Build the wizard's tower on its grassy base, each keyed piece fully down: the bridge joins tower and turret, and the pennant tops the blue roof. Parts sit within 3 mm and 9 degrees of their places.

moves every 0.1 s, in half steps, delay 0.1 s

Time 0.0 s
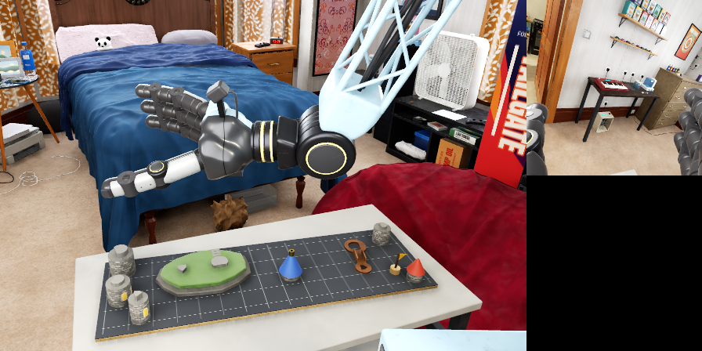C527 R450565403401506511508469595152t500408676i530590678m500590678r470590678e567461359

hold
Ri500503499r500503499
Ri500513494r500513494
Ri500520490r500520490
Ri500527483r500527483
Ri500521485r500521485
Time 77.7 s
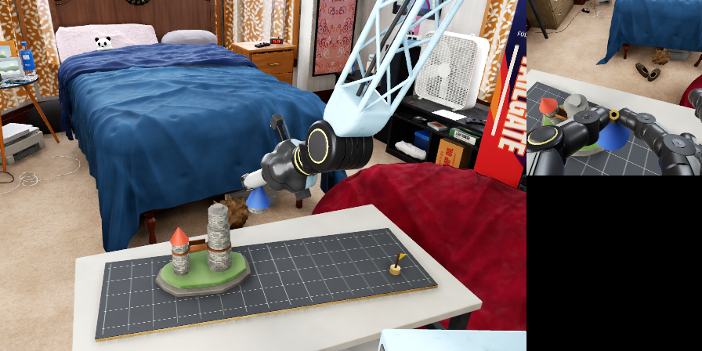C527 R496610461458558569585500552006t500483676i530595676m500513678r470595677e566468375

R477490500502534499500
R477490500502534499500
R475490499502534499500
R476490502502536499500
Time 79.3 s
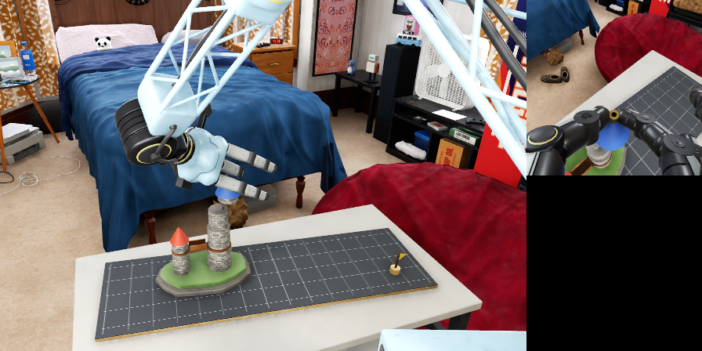C527 R478605462541558570586500449006t500483676i530595676m500513678r470595677e524485371

R476502504500540500500e448556521
R474504505500540500500
R479508506499536498500
R485510504501526498500
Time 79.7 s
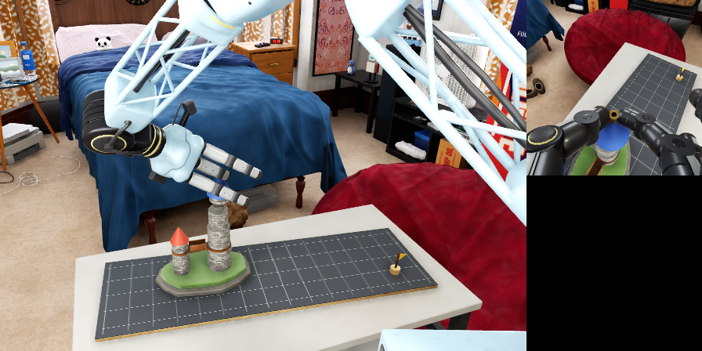C527 R473606463560559555568500426006t500483676i530595676m500513678r470595677e514496376

R492508502502514499500
hold
hold
R500498500500500500500
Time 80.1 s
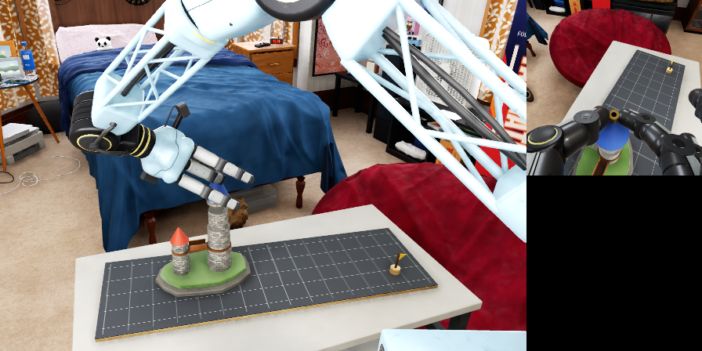C527 R471607463565558549561500420006t500483676i530595676m500513678r470595677e509503379

hold
hold
R501504504498506501500
R501510504496510499500
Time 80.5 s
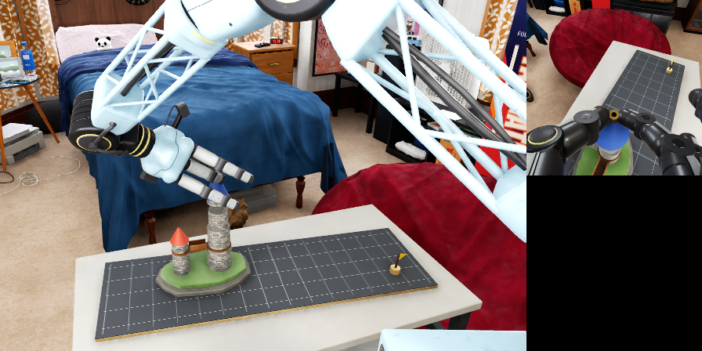C527 R471607463565558549560500420006t500483676i530595676m500513678r470595677e509503379

R501512504
R501512502
R502510499
R502512499
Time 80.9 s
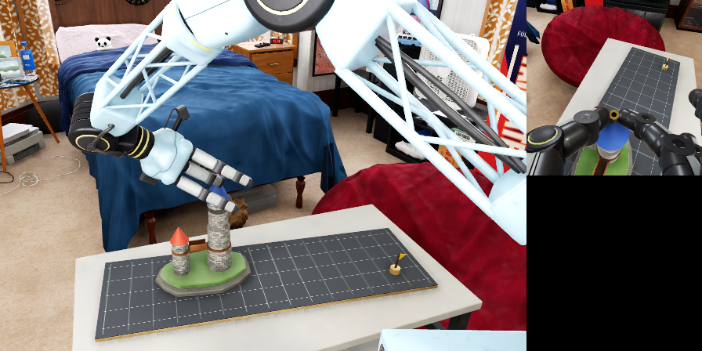C527 R471610463567559545557498418006t500483676i530595676m500513678r470595677e508507381

R502512499
R499510498
R500506500
hold
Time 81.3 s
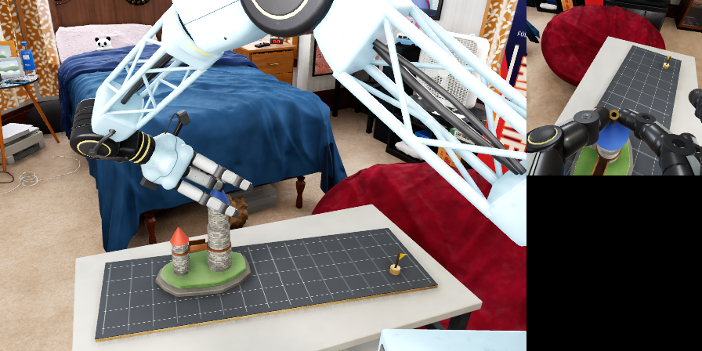C527 R471612463567559545557498418006t500483676i530595676m500513678r470595677e508508381

hold
Rt500506498m500490496
Rt500502499m500496499
R502498499t500499500m500501500
R502496499
Rt500499500
R500496500t500499500m500500499
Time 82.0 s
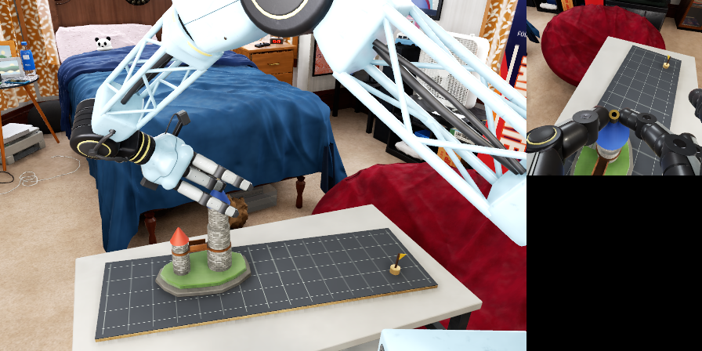C527 R472612463567559545557498418009t500482676i530595676m500515679r470595677e508508381

R495488495t500497500m500503500
R489478491t500492500i500510495m500508500r500510495
R487458483t500493500i500519489r500517491
R497446480t500496500i500520488r500522486
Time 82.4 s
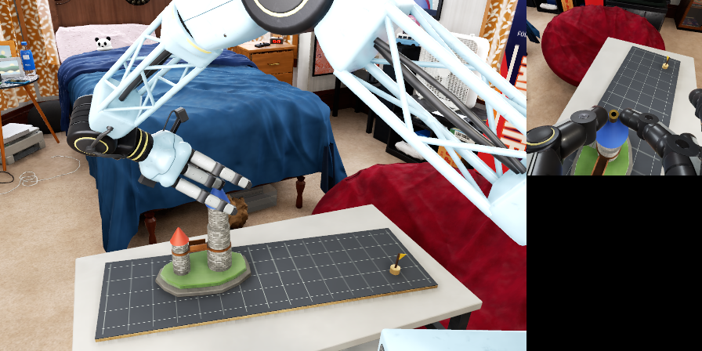C527 R470610462567559545557498418016t500479676i530597675m500518678r470597676e508507381

R538466486t500499500i500518488r500518487
R582502498499502502500i500512491
R607524506i500508494r500507494e547452498
R610526507r500504496
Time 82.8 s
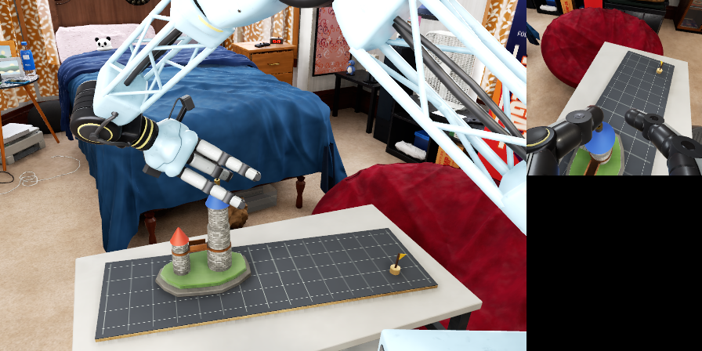C527 R477604460567559545557498418025t500475676i530620661m500523678r470620661e514499379

R606526502i500502498
R607528506499502502500
R610530507r500501499
R605530506499502502500
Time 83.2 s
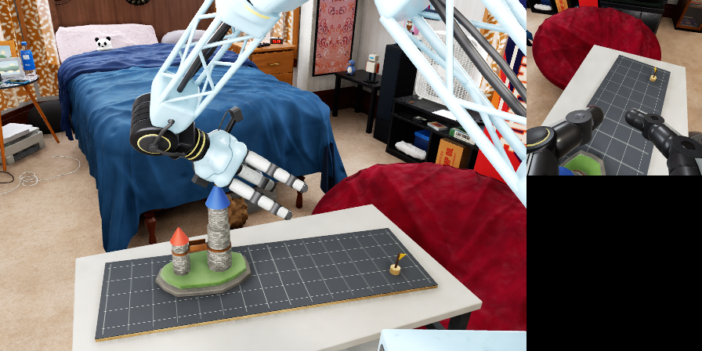C527 R500610461566560545556499417025t500475676i530624658m500523678r470624657e523491379

R605532505r500501500
R605532506499500502500e533480506
R605534506e531484506
R603534507499502502500e530488511
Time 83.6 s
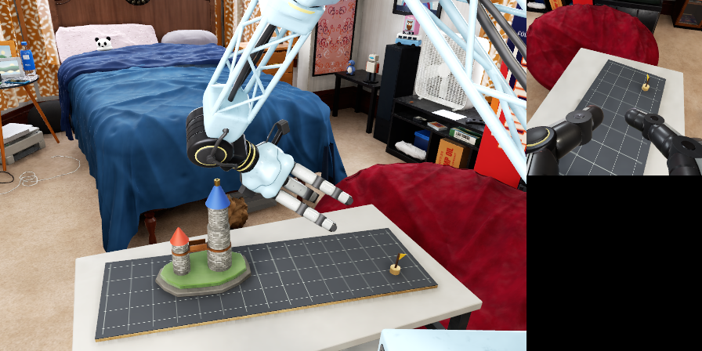C527 R522617462566561544556499417025t500475676i530624657m500523678r470626656e531486380

R603538507e527492515
R603538507499502502500e524494518
R601540506e522498521
R602542507499500502500e519504524
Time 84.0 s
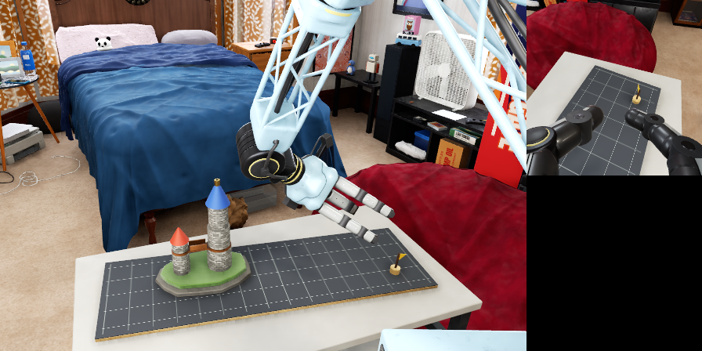C527 R544625463565562543555500417025t500475676i530624657m500523678r470625657e536484383

R600546508
R598550509499500502500
R591558508
R586562510499502502500
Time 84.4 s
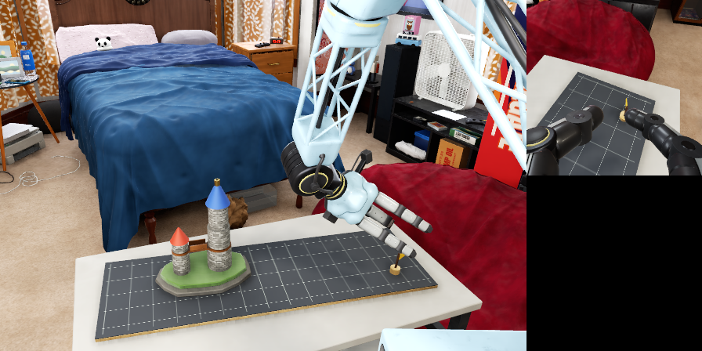C527 R565635465564563543556500417025t500475676i530624657m500523678r470625657e539486389

R563556510
R539546508
R516526504
R504510501
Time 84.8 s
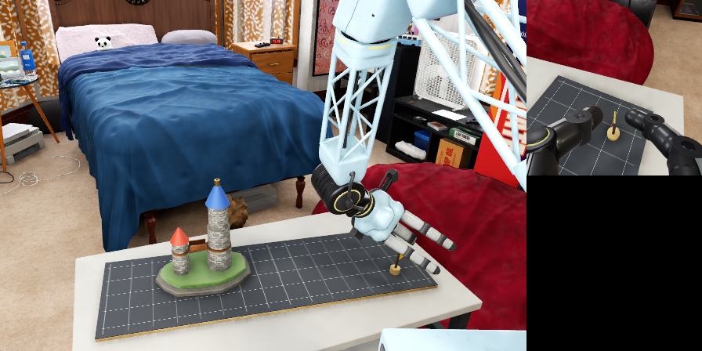C527 R579646467564564542555500416025t500475676i530624657m500523678r470625657e539493398

hold
hold
R507518502m500499500
R514542505499498502500t500503499i500498502m500494498r500499501
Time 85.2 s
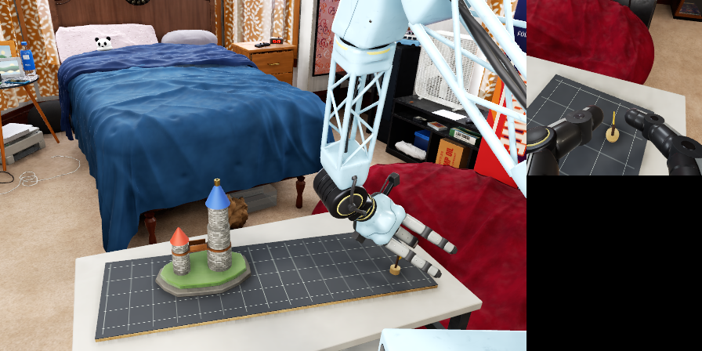C527 R580648467564564542555500416025t500475676i530624657m500523678r470625657e539494399

R514562506499498504500t500501500i500501500m500499500r500499500
R507568504t500501500e476552534
R502554501r500502498e476546525
R500536500e483530515
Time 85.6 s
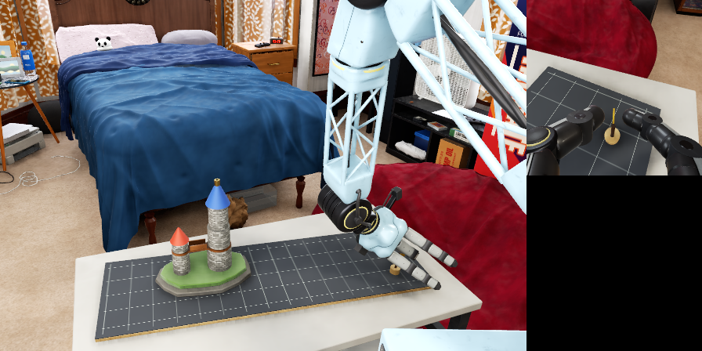C527 R582659468563565542555501417021t500476676i530625657m500521678r470621660e536503405

R502516499e493512506
Re499502502
hold
hold
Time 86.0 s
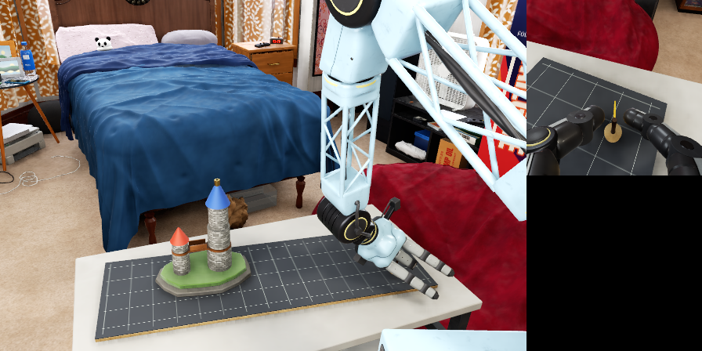C527 R582664468563566542556501417022t500476676i530623658m500521678r470623659e533507407

Rt500501500m500498500r500502498
Rt500505500m500495500
Rm500495500
Rt500505500m500495500
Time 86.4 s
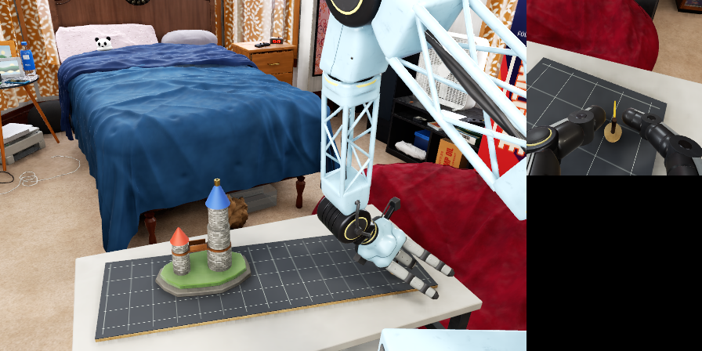C527 R582664468562566542556501417017t500479676i530623658m500519678r470622659e533507407

Rt500505500m500495500
Rt500505500m500495500
Rt500505500m500495500
Rt500505500m500494500
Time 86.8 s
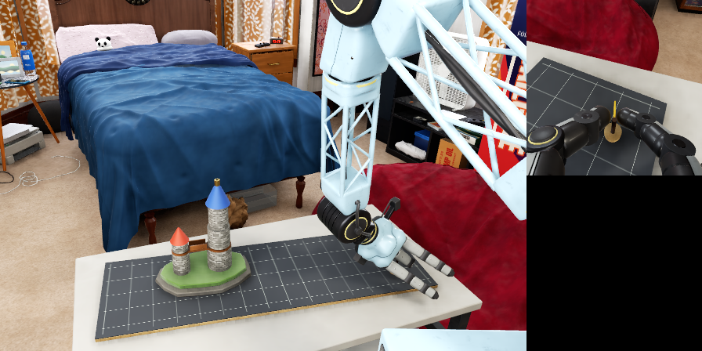C527 R582664468562566542556501417005t500484676i530623658m500513678r470622659e534507407

Rt500505500m500494500
Rt500505500
Rt500502499i500501499m500496498r500502498
Rt500504497i500498501m500491495r500499500
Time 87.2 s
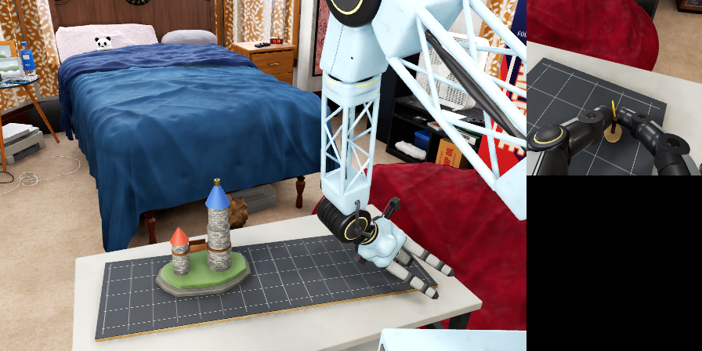C527 R582664468562566542556501417000t500488676i530623658m500510679r470622659e534507407

Rt500507496i500494505m500486493r500495504
Ri500492507r500493506
R500496500t500508497i500493505r500494504
R502482499i500495504r500495503
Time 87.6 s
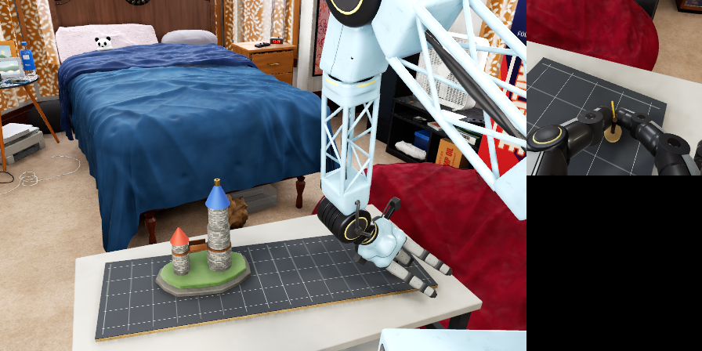C527 R582664468562566542556501417000t500488675i530614666m500508678r470614666e534507407

R502462499i500495503r500496503
R504428501i500494504r500492505
R502400499
R491386498500498500500i500495503r500497501
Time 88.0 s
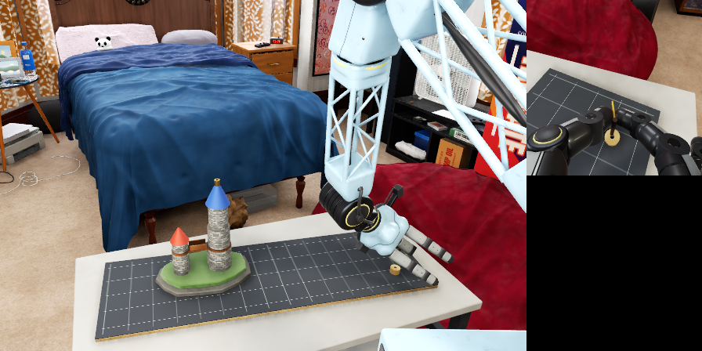C527 R582653468562565543556501417000t500488675i530607671m500508678r470606671e537500403

R475388499499496498500r500497501
R456394498501492498500r500496502
R443400495503488495500i500498501r500494503e521440424
R429408492504482493500e509452427
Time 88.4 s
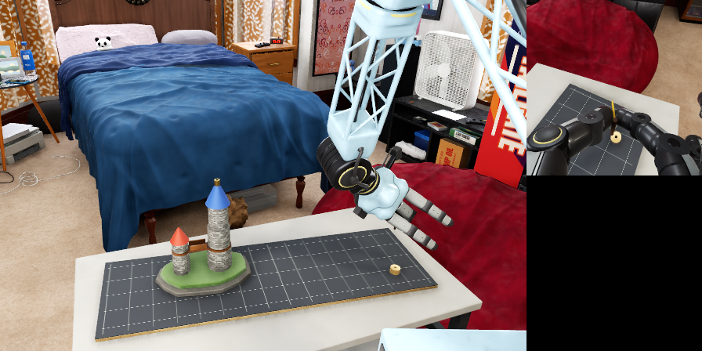C527 R576630468561565546560501420000t500488675i530603673m500508678r470601674e547482389

R417420494504478493500e504460432
R411432493506472492500i500498501r500497501
R409440492508466492500
R410450489510462491500
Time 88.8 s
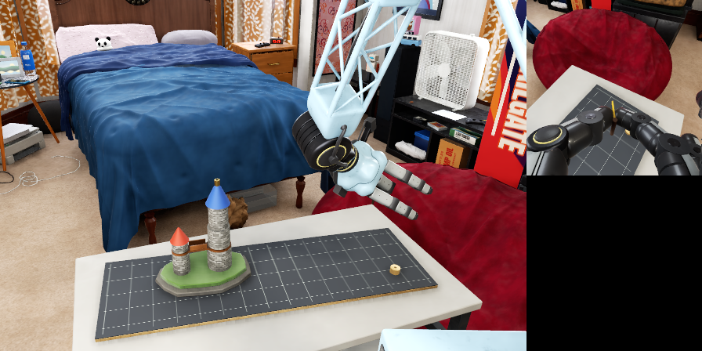C527 R559613466555560558573500432000t500488675i530601674m500508678r470596676e549473374

R416460490510460491500i500498501r500499500
R423470492511460493500
R429474492509460495500
R436478493510458497500
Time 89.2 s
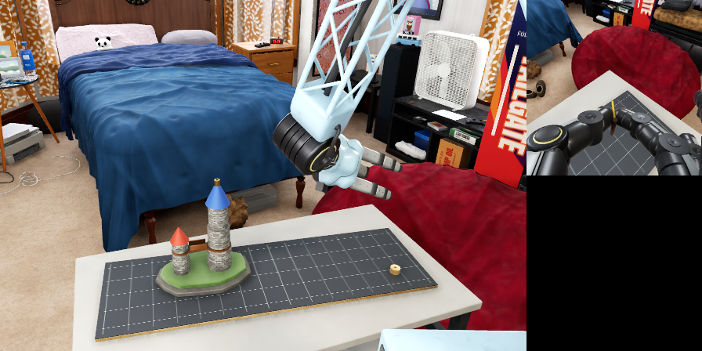C527 R541605465539553575589499455000t500488675i530600675m500508678r470595676e549469365

R440482494510458497500
R445486494508458498500
R446488494508458498500
R451488495506458500500
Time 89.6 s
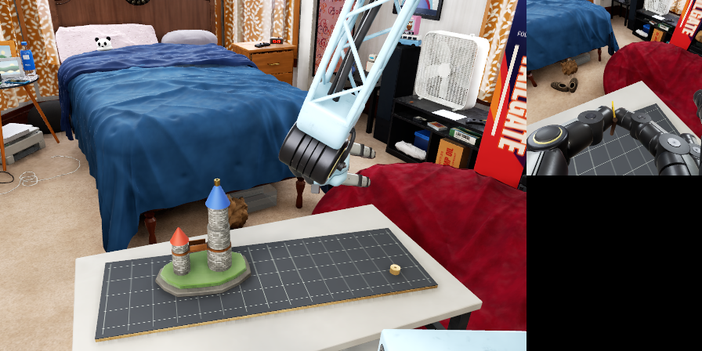C527 R528601464516547587599499483000t500488675i530599675m500508678r470595676e551467361

R453488496506458500500
R454490498504458501500
R456492498504458501500
R458494499502458501500
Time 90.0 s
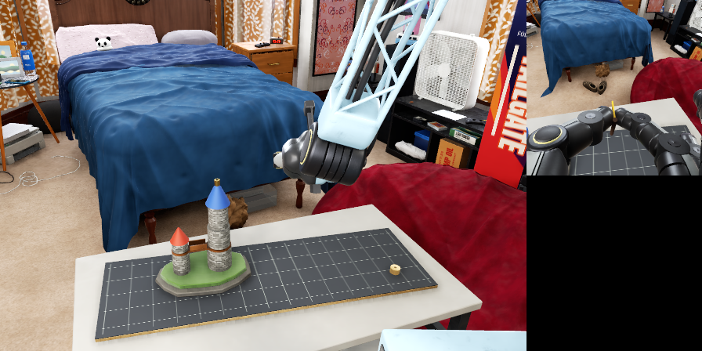C527 R517598464490544589599498512000t500488675i530599675m500508678r470595676e555465360

R458494499502456501500
R461494500502456501500
R461494500501458502500
R463494502498458501500
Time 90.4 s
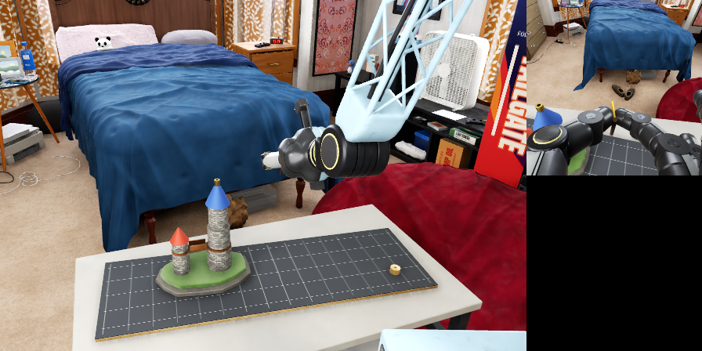C527 R507597463463542583591497541000t500488675i530599675m500508678r470595676e561464363

R464496504498456501500
R464496504498456501500e526504528
R466498503498456499500
R463496502498456499500
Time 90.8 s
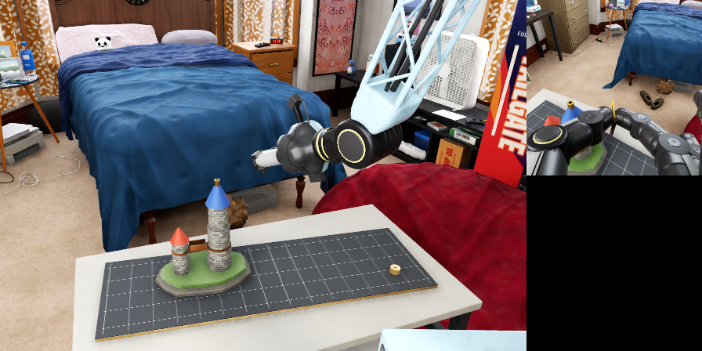C527 R498596463441543568575497567000t500488675i530599675m500508678r470595676e566464368

R466498505497458497500
R467498507497458497500
R466498505497458497500
R467498507496458495500
